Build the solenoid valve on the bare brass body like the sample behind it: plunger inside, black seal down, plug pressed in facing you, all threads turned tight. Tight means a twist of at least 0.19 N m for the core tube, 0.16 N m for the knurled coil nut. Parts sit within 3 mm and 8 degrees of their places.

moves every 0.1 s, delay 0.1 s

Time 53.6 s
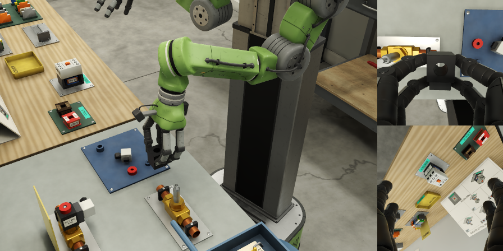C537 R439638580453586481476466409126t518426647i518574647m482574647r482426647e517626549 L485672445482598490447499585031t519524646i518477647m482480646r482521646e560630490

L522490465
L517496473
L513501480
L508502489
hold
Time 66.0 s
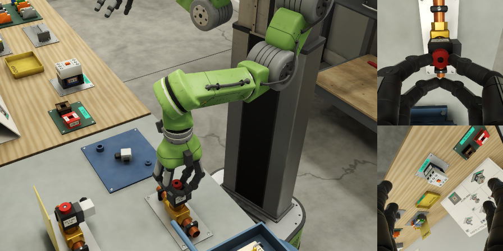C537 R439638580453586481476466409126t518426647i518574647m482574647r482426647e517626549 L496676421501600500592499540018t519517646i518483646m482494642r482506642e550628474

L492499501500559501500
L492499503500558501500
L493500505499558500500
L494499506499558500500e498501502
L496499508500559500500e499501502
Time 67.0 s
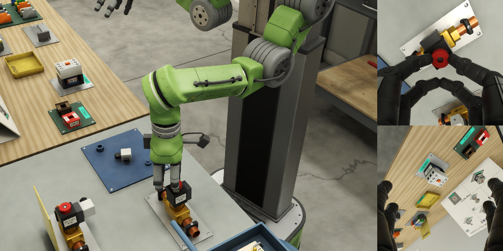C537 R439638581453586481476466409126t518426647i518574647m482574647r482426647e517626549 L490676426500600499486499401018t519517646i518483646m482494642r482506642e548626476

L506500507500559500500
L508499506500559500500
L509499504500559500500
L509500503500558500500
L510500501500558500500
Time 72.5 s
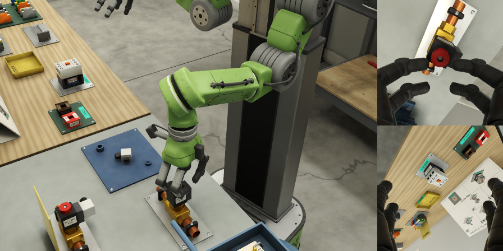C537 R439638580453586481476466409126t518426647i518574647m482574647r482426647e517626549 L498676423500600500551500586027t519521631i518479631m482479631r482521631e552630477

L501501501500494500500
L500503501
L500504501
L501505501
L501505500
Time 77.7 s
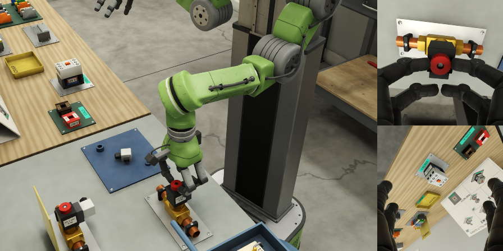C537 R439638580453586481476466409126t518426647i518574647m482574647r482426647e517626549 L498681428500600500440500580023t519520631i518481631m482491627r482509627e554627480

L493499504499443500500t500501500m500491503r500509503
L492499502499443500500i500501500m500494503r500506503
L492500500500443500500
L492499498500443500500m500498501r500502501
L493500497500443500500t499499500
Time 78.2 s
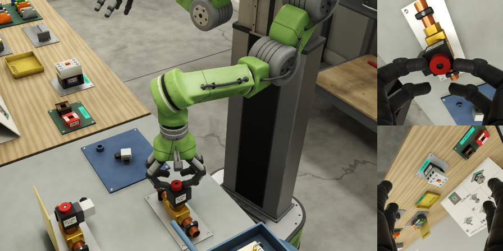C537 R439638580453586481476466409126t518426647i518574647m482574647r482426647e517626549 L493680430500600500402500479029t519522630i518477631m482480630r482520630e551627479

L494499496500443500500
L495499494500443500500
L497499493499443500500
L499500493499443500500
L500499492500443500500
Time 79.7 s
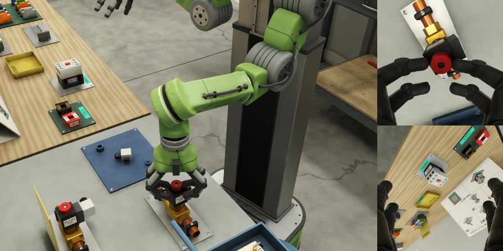C537 R439638580453586481476466409126t518426647i518574647m482574647r482426647e517626549 L495681421500600500599500517028t518521630i518478631m482479630r482521630e549628474

L508500506500443500500
L506500506499447499500
L504499505500467499500
L502499502500487500500
hold
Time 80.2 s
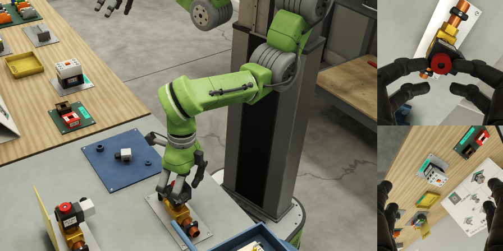C537 R440638580453586481476466409126t518426647i518574647m482574647r482426647e517626549 L498680424501600500548500588028t518521630i518478631m482479630r482521630e552630477

hold
L500499501500502500500t500497500i500503499m500502500r500498500
L500499501500504500500t500495500i500506499m500505500r500495500
L500500500500509500500
L499500498500518500500t500501500i500505500m500505500r500495500
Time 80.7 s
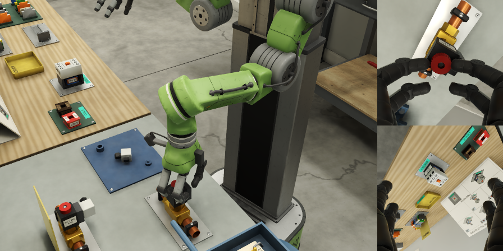C537 R439638580453586481476466409126t518426647i518574647m482574647r482426647e517626549 L498680424500600500548500588023t518519630i518480630m482481630r482520630e552630477

L497499496500534500500i500499500m500504500r500495500
L495500496500549500500t500499499i500503499m500502499r500498499
L493500497500556501500t500495498i500506497m500505497r500496497
L492499498500558501500t500493497i500510495m500507496r500494496
L492499499500558500500m500506497
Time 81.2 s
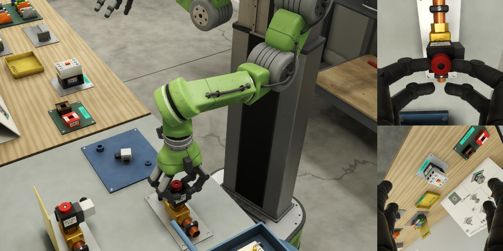C537 R439638580453586481476466409126t518426647i518574647m482574647r482426647e517626549 L496681422500600500592500539021t518519630i518483630m482486629r482514629e550629475

L492499501500558500500t500493497i500510496m500505498r500494498
L493498503500557501500i500510496m500503499
L493499505500557501500t501493497
L494499506500558500500r500499500
L495499507500558500500
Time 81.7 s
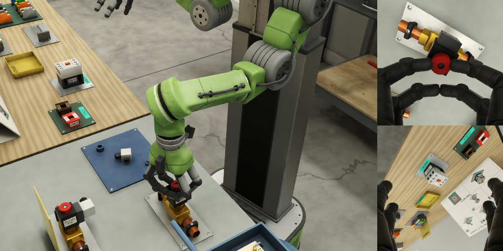C537 R439638580453586481476466409126t518426647i518574647m482574647r482426647e517626549 L492681422500600500586500449018t518518630i518483630m482493626r482507626e548627474

L497499508500558500500
L499499509500557501500
L500499509500557501500e503503505
L502499509500558500500e503503505
L504499508500558500500e504502505
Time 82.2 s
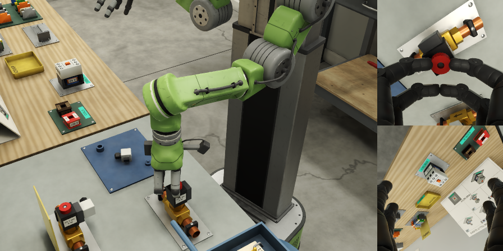C537 R439638581453586481476466409126t518426647i518574647m482574647r482426647e517626549 L490681426499600500488500401018t519517630i518483631m482493626r482507626e548627476

L505499508500558500500e505501505
L507499506500558500500
L508499505500558500500
L509499503500558500500
L509499502500558500500i501511495
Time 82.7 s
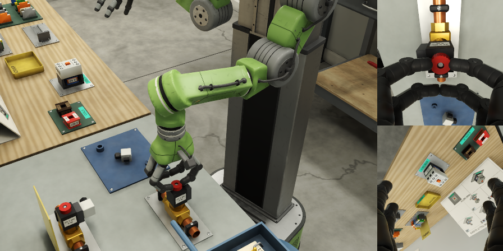C537 R439638580453586481476466409126t518426647i518574647m482574647r482426647e517626549 L492681430500600500408500461018t519517630i518483631m482493626r482507626e551628479

L509499500500558500500
L509499498500557501500
L508499496500558501500
L507499495499558500500
L506499494499558500500i501511494
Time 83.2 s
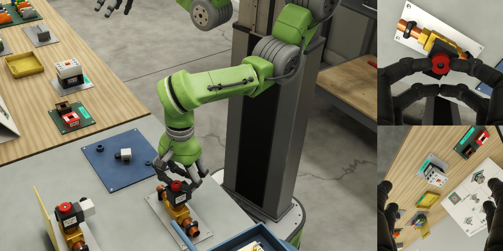C537 R439638580453586481476466409126t518426647i518574647m482574647r482426647e517626549 L497681429500600501420499560018t519517630i518483631m482493626r482507626e554627480

L504499493500554500500
L502499496500535500500i501511494
Li501511494
Li501511495
Li502511495
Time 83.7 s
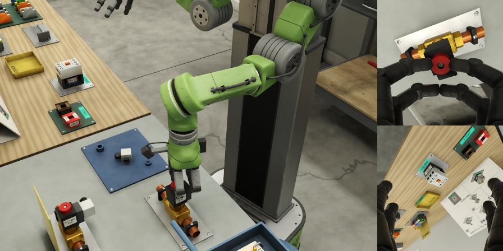C537 R439638580453586481476466409126t518426647i518574647m482574647r482426647e517626549 L499681427500600500480500598018t519517630i518483631m482493626r482507626e554625479

Li502511494
Li502511494
Li502511494
L500499502i502511494
Li502511494
Lt499494497i502511494
Li502512494
Li502512494
Lt500497499i501506497
L500499502500499500500t501500500i500501500m500501500r500499500
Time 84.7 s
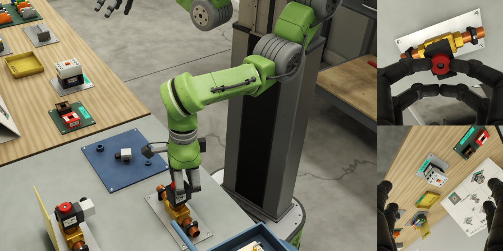C537 R440638580453586481476466409126t518426647i518574647m482574647r482426647e517626549 L498681427500600500479500598018t518517630i518483631m482493626r482507626e554625480

L500499503500493500500t500501500i500499500m500499500r500501500
L500499504500482500500t500502500i500499500m500498500r500502500
L498499505500468500500t500502499i500499499m500497500r500503500
L497499507500455500500t500503499i500498499m500496500r500504500
L496500507500447500500t500504500i500495499m500490502r500510502
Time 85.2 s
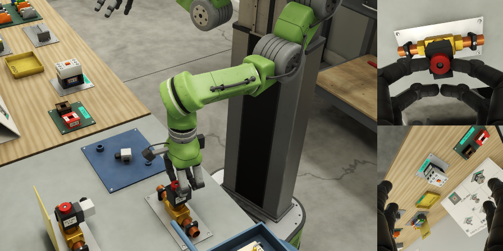C537 R440638580453586481476466409126t518426647i518574647m482574647r482426647e517626549 L498680428500600500455500589023t518520631i518480631m482491627r482509627e554626480

L494499506500444500500t500502500i500495499m500490503r500510503
L493499504500443500500i500497500m500491503r500509503
L493499503500443500500t500499500i500501500
L492500501500443500500i500503500
L492500499500443500500r500502501
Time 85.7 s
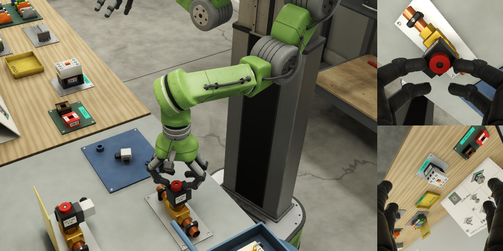C537 R439638581453586481476466409126t518426647i518574647m482574647r482426647e517626549 L495680430500600500402500521031t518522630i518476630m482481629r482519629e553627480

L493499497500443500500m500499501
L494499496500443500500
L495499495500443500500
L496499494500443500500
L497499493500443500500
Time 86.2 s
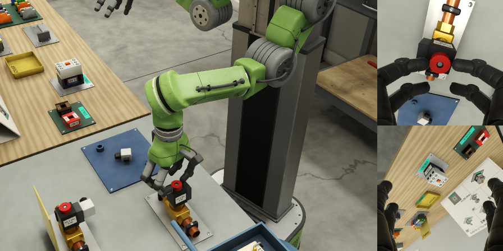C537 R439638580453586481476466409126t518426647i518574647m482574647r482426647e517626549 L490681428500600500440500420027t518522630i518479630m482479631r482521631e549627477

L499499492500443500500
L501499492500444500500
L503500492500444500500
L504499493500443500500
L506499494500443500500
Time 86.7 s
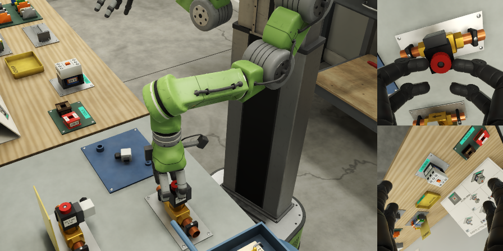C537 R439638580453586481476466409126t518426647i518574647m482574647r482426647e517626549 L490681424499600500537500407027t518522630i518479630m482479631r482522631e548627475

L507499495500443500500
L508500496500443500500
L509500498500443500500
L509499500501444500500
L509499501501444500500
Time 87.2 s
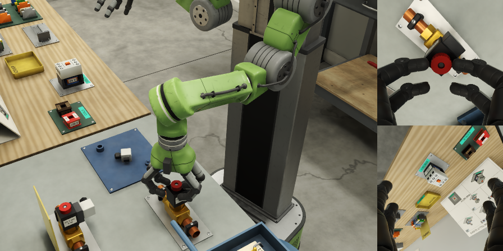C537 R439638580453586481476466409126t518426647i518574647m482574647r482426647e517626549 L493681422499600500599501485027t518522630i518479630m482479631r482522631e549628475

L509500503500443499500
L508500505500443499500
L507499506500443500500
L505499505500456500500
L503500504500478500500
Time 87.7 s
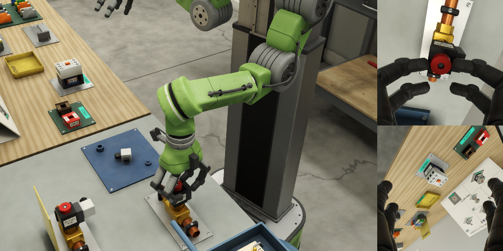C537 R439638580453586481476466409126t518426647i518574647m482574647r482426647e517626549 L497680423500600500564500577027t518522630i518479630m482479631r482522631e552630476

L501500502500494500500
hold
hold
hold
L501499501500501500500t500497500i500502500m500503500r500497500
L501499500500503500500t500495500i500505500m500505500r500495500
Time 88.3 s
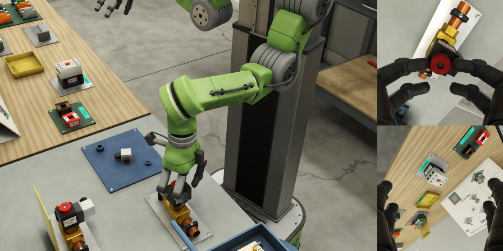C537 R439638580453586481476466409126t518426647i518574647m482574647r482426647e517626549 L498681424500600500548500588027t518522630i518479630m482479631r482521631e552630477

L500499499500509500500m500505500
L499499498500518500500t500497500i500505500m500505500r500495500
L497500497500534500500t500502500i500501500m500502500r500498500
L495500496500549501500t500499498i500504498m500503498r500497498
L493500496500556501500t500497497i500507496m500505496r500495496
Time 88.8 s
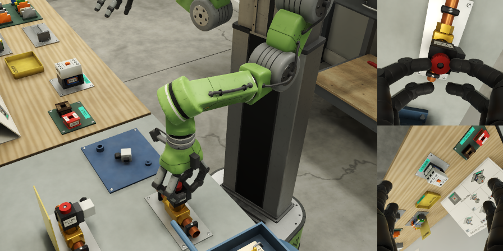C537 R439638580453586481476466409126t518426647i518574647m482574647r482426647e517626549 L497681423500600500576500565021t518519631i518482631m482485631r482516631e551630476

L493499497500558500500t500494497i500510495m500508496r500492496
L492499500499558500500i500509496m500506497r500494497
L492498501499557501500t500494498i500510496m500505499r500495499
L493499503500557501500t500493498i500510496
L493499504500558500500m500502500
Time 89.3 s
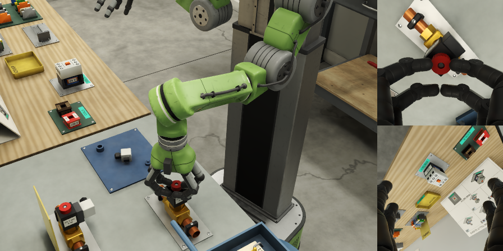C537 R439638580453586481476466409126t518426647i518574647m482574647r482426647e517626549 L493681422499600500594501467019t518518630i518483630m482492626r482508626e549628474

L494499506500558500500
L495499507500558500500
L497499508500557500500
L499499509500557501500e501503504
L500500509500558501500e503504505
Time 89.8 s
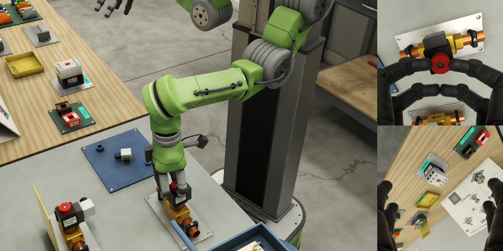C537 R439638580453586481476466409126t518426647i518574647m482574647r482426647e517626549 L490681425500600500519500402019t518517631i518483631m482493627r482507627e547627475

L502500509500558500500e503502505
L504499508500558500500e504500505
L505500508500557500500e506502505
L507500507500557500500
L508500505500558500500
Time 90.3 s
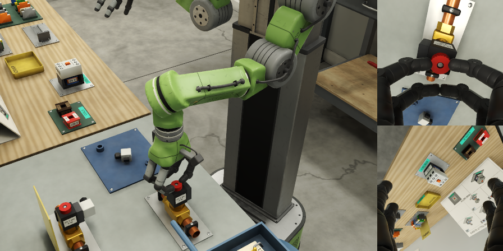C537 R439638580453586481476466409126t518426647i518574647m482574647r482426647e517626549 L491681429500600500425500434018t518517631i518483631m482493627r482507627e550628478

L509500503500558500500
L509499502500558500500
L509500500500558500500i500512494
L509500498500558500500
L508500497500558500500
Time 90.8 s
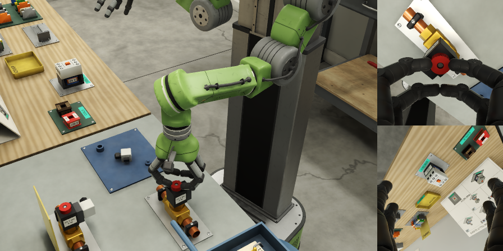C537 R439638580453586481476466409126t518426647i518574647m482574647r482426647e517626549 L496681430500600500405500533018t518517631i518483631m482493627r482507627e553628480

L507500495500558500500
L506500494500558500500
L505500494500554500500
L503500496500534500500
L502500499500513500500
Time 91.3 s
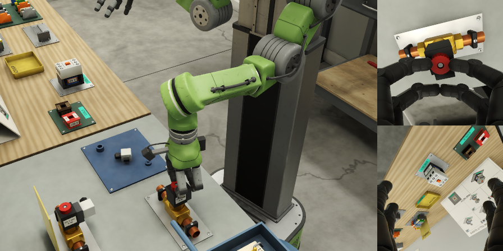C537 R439638580453586481476466409126t518426647i518574647m482574647r482426647e517626549 L498681427500600500476500597018t518517631i518483631m482493627r482507627e554626480

hold
L501499501
Lt500496498i500509496
L501499501500499500500t500499499i500503499
L501499501500497500500t500501500i500499500m500499500r500501500
L500500503500487500500t500501500m500498500r500502500
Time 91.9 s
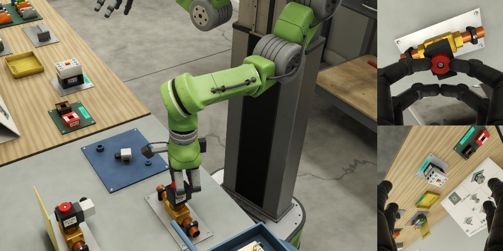C537 R439638580453586481476466409126t518426647i518574647m482574647r482426647e517626549 L499681427500600500479500598020t518518631i518482631m482493627r482507627e554626480

L499500504500475500500t500502500i500498500m500497500r500503500
L498499506500461500500t500502500i500498500m500497500r500503500
L496499507500450500500t500506500i500495500m500492501r500508501
L494499506499445500500t500504500m500490503r500509503
L494500505499444500500t500501500i500497500m500491503r500509503
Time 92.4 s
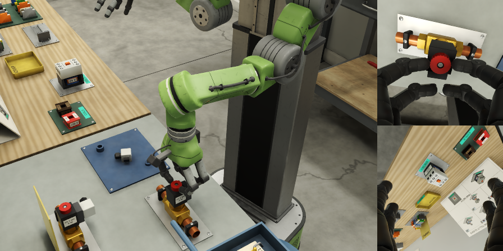C537 R439638580453586481476466409126t518426647i518574647m482574647r482426647e517626549 L497681429500600500425500566028t518522631i518478631m482487627r482513627e554627480

L493499504500443500500i500501500m500494503
L492499502500443500500t500498500m500496501r500504501
L492499500500443500500r500502501
L493500499500443500500
L493499497500443500500
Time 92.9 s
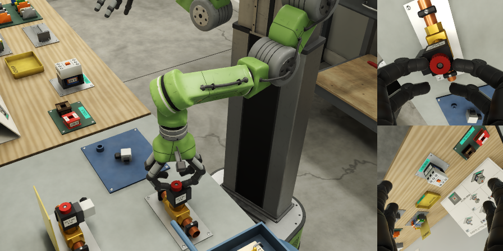C537 R439638580453586481476466409126t518426647i518574647m482574647r482426647e517626549 L493681430500600500402500481028t518522631i518478631m482479630r482521630e552628479

L494499495500443500500
L495499494499443500500
L497500493499444500500
L498499493500444500500
L500499492500443501500
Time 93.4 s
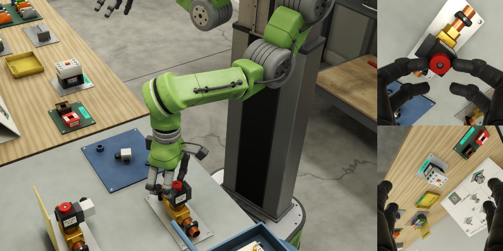C537 R439638580453586481476466409126t518426647i518574647m482574647r482426647e517626549 L490681427500600500476500403027t518522631i518478631m482479630r482521630e548628477

L502499492500443500500
L504499492500443500500
L505499493500443500500
L506500494500443500500
L507499496500444500500
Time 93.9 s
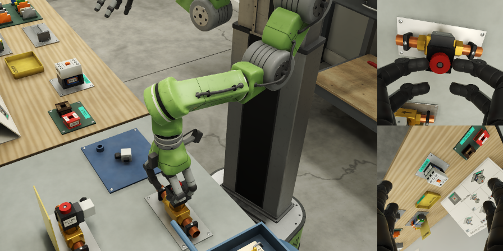C537 R439638580453586481476466409126t518426647i518574647m482574647r482426647e517626549 L491681422500600500571500430027t518522631i518478631m482479630r482521630e548627474

L509499497500444500500
L510500499500443500500
L509500500500443500500
L509500503500443500500
L508499504500444500500
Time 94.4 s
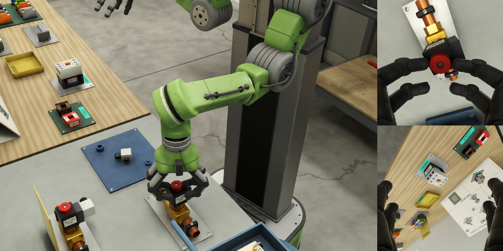C537 R439638580453586481476466409126t518426647i518574647m482574647r482426647e517626549 L495681421500600500597500525027t518522631i518478631m482479630r482521630e550629475

L508499506500444500500
L506499506500447499500
L504500504500466499500
L502500502500487500500
hold
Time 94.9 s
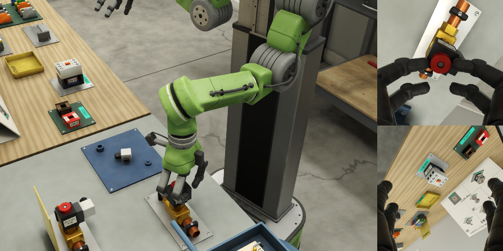C537 R440638580453586481476466409126t518426647i518574647m482574647r482426647e517626549 L498681423500600500550500587027t518522631i518478631m482479630r482521630e552630477

hold
L500499500500501500500t500497500i500503499m500502500r500497500
L500499500500503500500t500495500i500506499m500504500r500495500
L500499500500509500500t500495500
L499499499500518500500t500501500i500505500m500504500r500495500
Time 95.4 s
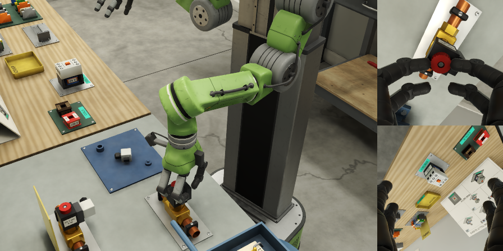C537 R439638580453586481476466409126t518426647i518574647m482574647r482426647e517626549 L498681423500600500551500586021t518519631i518482630m482481630r482518631e552630477

L497500497500534500500i500499500m500504500r500496500
L494500496500549500500m500504500
L493500497500557500500t500498499i500504498m500502499r500498499
L492499498499558501500t500495497i500509496m500504497r500495497
L492499500500558501500t500492497i500512495m500507496r500492496
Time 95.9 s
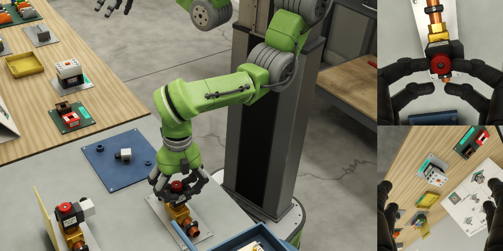C537 R439638580453586481476466409126t518426647i518574647m482574647r482426647e517626549 L495681421500600500596500527021t518519631i518482630m482486630r482513630e550629475

L492499501500558500500r500493496
L493498503500558500500t500493498i500511496r500495498
L493498505500558500500t500493497m500503499
L494499506500558500500i500511495m500502500
L496499507500558500500
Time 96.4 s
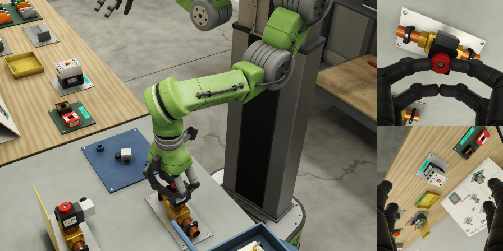C537 R439638580453586481476466409126t518426647i518574647m482574647r482426647e517626549 L491681423500600500571500430018t518518631i518484631m482492626r482506626e548627474

L497499508500558501500
L499499509500558501500
L501499509500558500500
L502499509500558500500e503503505
L504499508500558500500e504504505
